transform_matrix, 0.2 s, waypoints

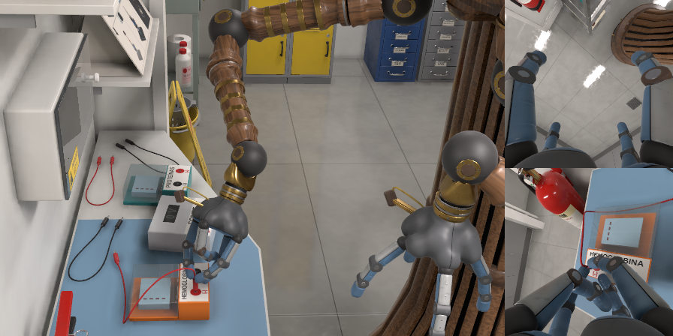R 673 50 104, 52 38 -77, -62 -44 -64, 0, tips 0 35 121, 11 -1 178, 0 40 179, -10 -1 178. L 372 455 317, 9 -5 -99, -31 -95 2, 195, tips 0 110 179, 110 0 179, 0 -110 179, -110 0 179. Base. Camera 948 1250 1127, -27 -81 -52, -96 29 3
right matrix: 0.583 -0.624 0.520 0.673 -0.813 -0.443 0.378 0.050 -0.006 -0.643 -0.766 0.104; gripper: 0.000; thumb: 0.000 0.035 0.121; index: 0.011 -0.001 0.178; middle: 0.000 0.040 0.179; ring: -0.010 -0.001 0.178
left matrix: 0.946 -0.311 0.086 0.372 -0.308 -0.950 -0.053 0.455 0.098 0.023 -0.995 0.317; gripper: 0.195; thumb: 0.000 0.110 0.179; index: 0.110 0.000 0.179; middle: 0.000 -0.110 0.179; ring: -0.110 0.000 0.179
base: 0.000 0.000 0.000

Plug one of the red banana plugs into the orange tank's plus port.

right matrix: 0.590 -0.692 0.416 0.673 -0.808 -0.506 0.302 0.050 0.001 -0.514 -0.858 0.100; thumb: 0.000 0.034 0.121; index: -0.002 0.001 0.170; ring: 0.003 0.000 0.170
left matrix: 0.946 -0.312 0.086 0.372 -0.308 -0.950 -0.053 0.456 0.098 0.023 -0.995 0.317
